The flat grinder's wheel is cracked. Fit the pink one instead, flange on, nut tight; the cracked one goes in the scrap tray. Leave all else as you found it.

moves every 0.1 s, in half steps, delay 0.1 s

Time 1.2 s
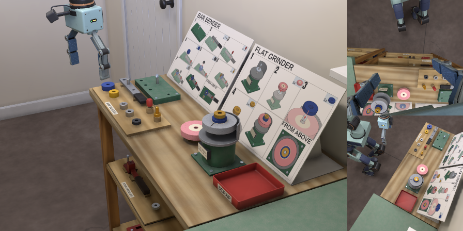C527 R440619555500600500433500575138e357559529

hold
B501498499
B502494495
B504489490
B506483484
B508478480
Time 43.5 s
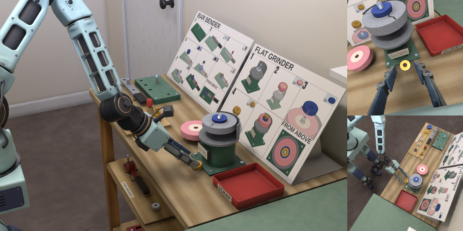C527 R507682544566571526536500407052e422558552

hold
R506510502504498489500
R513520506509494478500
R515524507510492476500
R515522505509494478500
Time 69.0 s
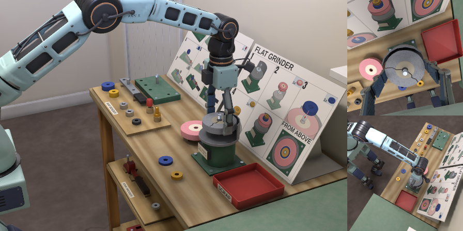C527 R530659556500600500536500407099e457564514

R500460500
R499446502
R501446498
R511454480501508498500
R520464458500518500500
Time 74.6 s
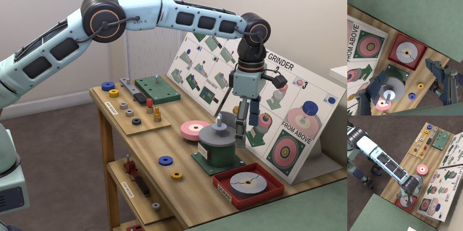C527 R544648528501600500460500408115e460564505

R456492593499498502500
R456500593500496500500
R456500595
R456500595502498501503
R455500597501498503500
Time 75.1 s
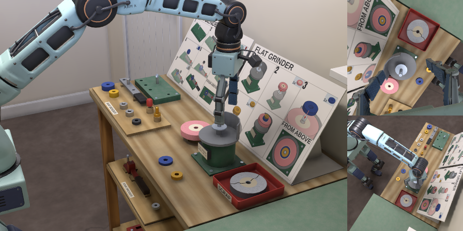C527 R532647554501600500463500407118e454560516

R456500593499498502500e484504549
R455500597500496500500
R458502596500496500503
R459510592
R460524590502498501500
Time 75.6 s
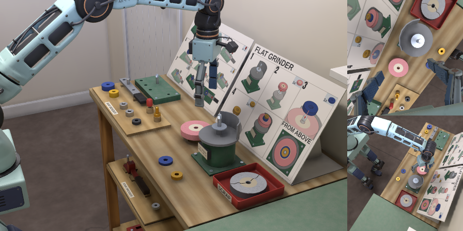C527 R520648579500600499465499406121e450563529

R469550568
R480580542
R492596518
R498596506
R500576500
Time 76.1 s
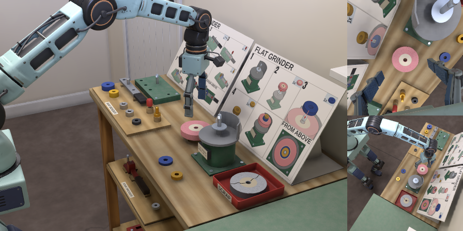C527 R515668590500600500466500406121e452571536

R500554500
R500528500
hold
hold
R500500500
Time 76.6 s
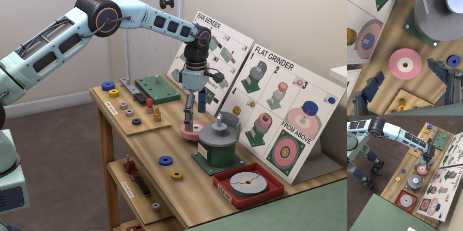C527 R515676590500600500466500406121e453574537

hold
hold
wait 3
R500518500
R501534498
R501540498
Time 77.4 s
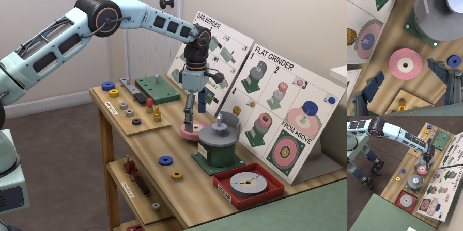C527 R515679590500600500466500406121e454575537

R502530501
R500518500
hold
hold
hold
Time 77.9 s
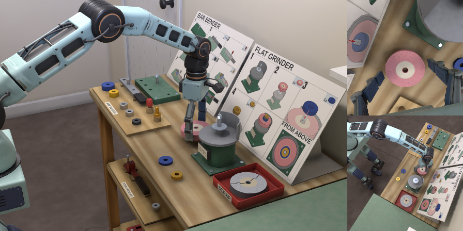C527 R515684590500600500466500406121e455578538

R500500500500500500467
hold
hold
hold
hold
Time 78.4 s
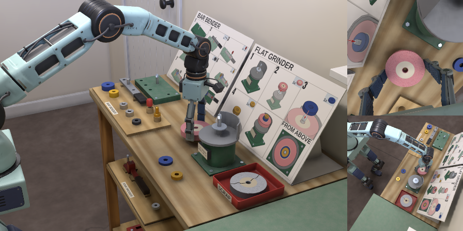C527 R515684590500600500466500406098e455577538

hold
R500496500
R500476500500498500500
R500450500500496500500
R502424501500488500500
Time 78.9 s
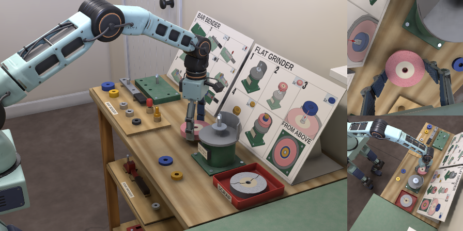C527 R515681590500600500467500406098e454575537

R500408500500480500500
R500398500500474500500
R501398496500472500500
R507404485500472500500e487472487
R512418470500470500500
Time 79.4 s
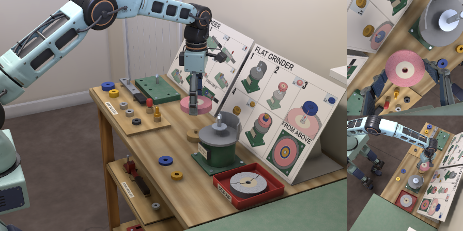C527 R516656589500600500488500401098e450566533

R521438450500466500500
R533462427500466500500
R539484414500468500500
R540494410500470500500
R538498411498472499500
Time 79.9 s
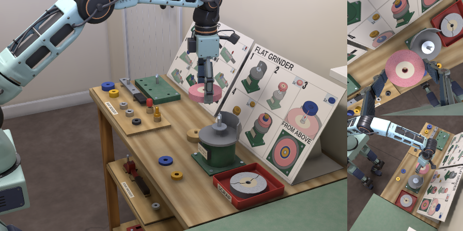C527 R524644572500600501519501402098e452561521

R535502419498476499500
R525512443500482500500
R513522466500490500500
R504516487498496499500
R501504496
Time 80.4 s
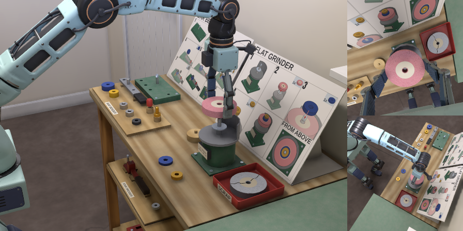C527 R530648556500600500535500407098e455561514

hold
hold
R498506499
R498512499
R501518498
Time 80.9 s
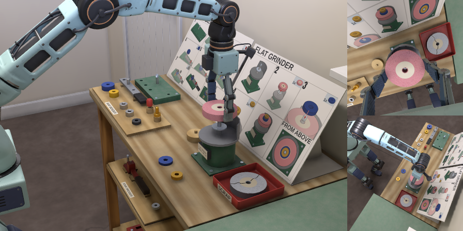C527 R530650556500600500536500407098e455561514

R501520498
R500526500
R500528500
R500528500
R498526499
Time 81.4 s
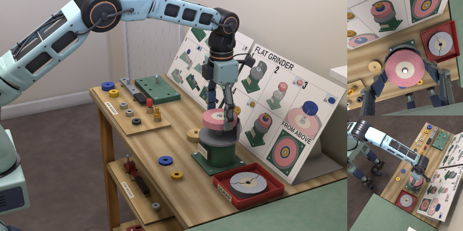C527 R531657556500600500536500407098e457563514

R498514499
hold
R500502500500498500500
hold
hold
R500504500500500500515
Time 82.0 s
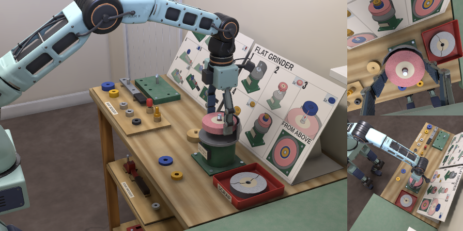C527 R531659556500600500536500407098e458564514

hold
hold
hold
R500494500
R500474500
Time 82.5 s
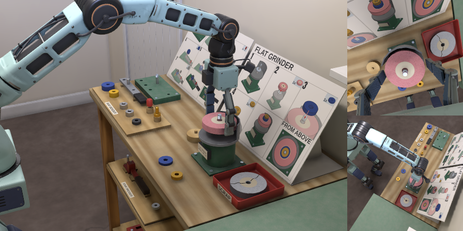C527 R531659555500600500536500407113e457564514

R496452501500500500491
R470448501
R443458500500500500480
R420474499
R408492499500500500480
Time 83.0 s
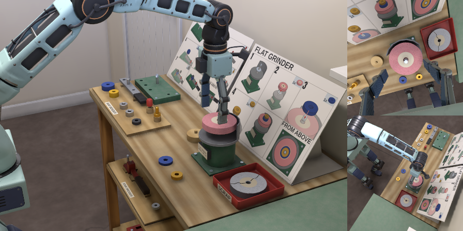C527 R522649555500600500536500407093e448552511

R403502501
R405508502499500502482
R411528500
R424550500499500502493e469480504
R449572500e496498513
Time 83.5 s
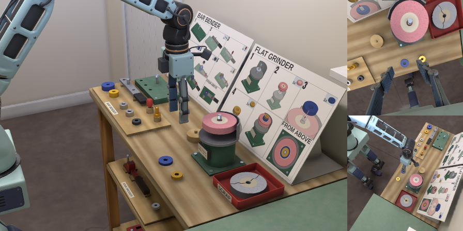C527 R497653555501600500536500407067e434541509

R470588501e520516517
R487594500e534528518
R496588501e536534518
R500570500e530530516
R502548501
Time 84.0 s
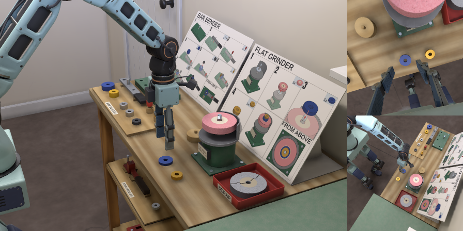C527 R491676555500600500536500407066e442548514

R500526500
hold
hold
hold
R500516500
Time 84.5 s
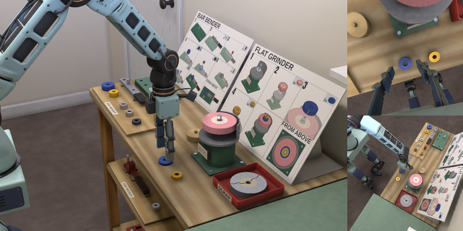C527 R491681555500600500536500407066e443549515

R500532500
R500534500
R500530500
R500516500
hold
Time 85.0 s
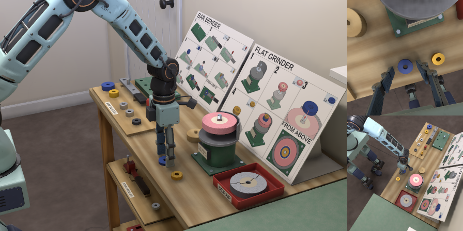C527 R491688555500600500536500407066e447553517

R500500500
hold
R500500500500500500466
hold
hold
hold
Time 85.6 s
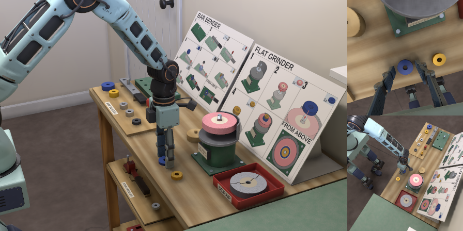C527 R491688555500600500536500407047e447553517

hold
hold
R500496500
R500474500
R500448500
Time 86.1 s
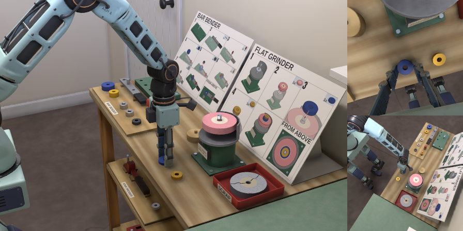C527 R491686555500600500536500407043e446552516

R500422500
R500406500
R500396500
R503394499
R515400501
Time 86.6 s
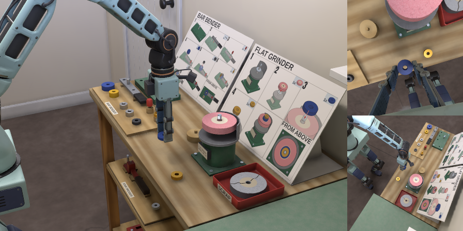C527 R491661555500600500536500407043e435541509

R532404500e479484493
R557426500
R583450502
R599478499
R606494499
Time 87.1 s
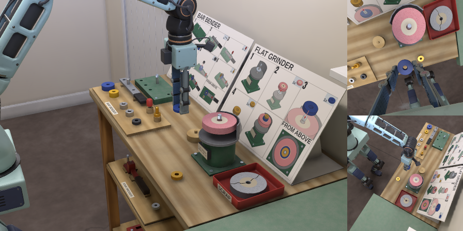C527 R508643555499600500536500407043e440545510

R605502501
R597504501
R571516501
R540526499
R517516499
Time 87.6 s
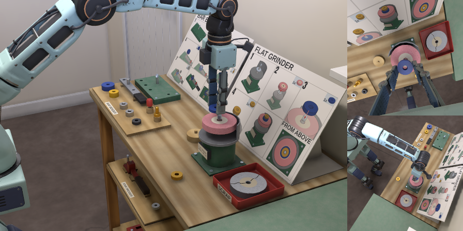C527 R530646556499600500536500407043e455561514

hold
R500500500
hold
hold
R500506500
R500510500
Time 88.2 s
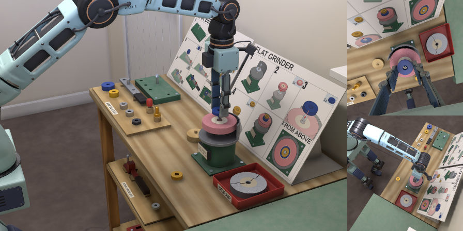C527 R531647556500600500536500407043e455561514

R500514500
R500514500
R500514500
R500512500
R500512500
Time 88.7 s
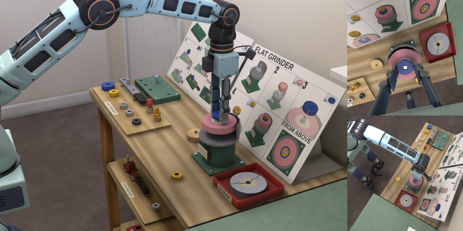C527 R531651556500600500536500407043e456562514

R500512500
R500508500
hold
hold
R500502500500500500515
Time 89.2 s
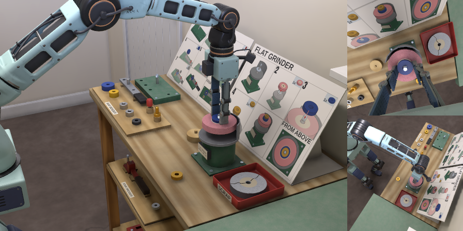C527 R531653556500600500536500407043e456562514

hold
hold
hold
R498486499
R493460496
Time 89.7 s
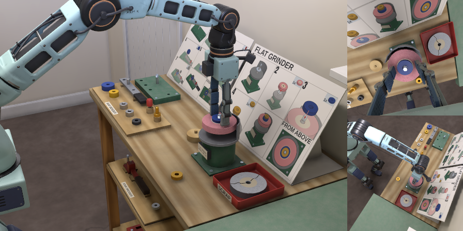C527 R531652556500600500536500407058e456562514

R471454480500502500500
R440474459500504500500
R417492445500504500500
R412498441500504500500
R411512443499504502500
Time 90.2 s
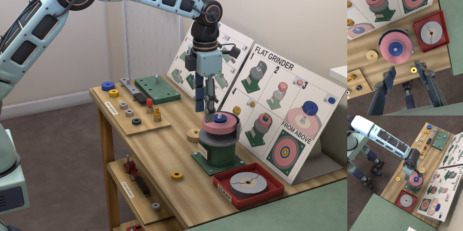C527 R514646544501600500533500406058e442545505

R418532448499504502500
R436558458499504502500
R457582471e505502485
R478598484e537524483
R492602493e554536489
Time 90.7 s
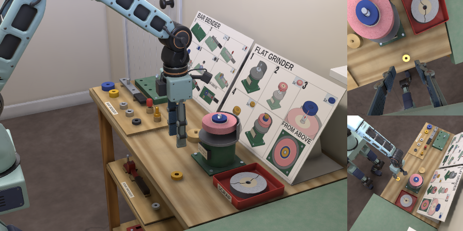C527 R499663534501600500531500405058e438541499

R498592499e553538492
R499568502e540532494
R500542500
R500516500
hold
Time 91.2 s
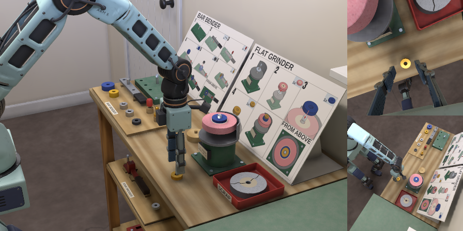C527 R499680534500600500531500405058e447549498

R500500500
hold
R500510500
R501526498
R503538499
R502538501
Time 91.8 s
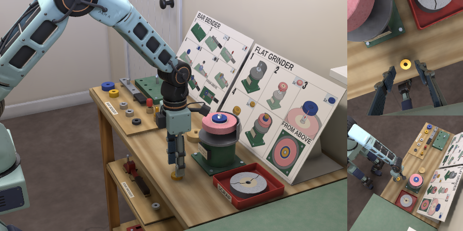C527 R499682534500600500531500405058e449550498

R500528500
R500512500
hold
hold
hold
R500500500500500500464
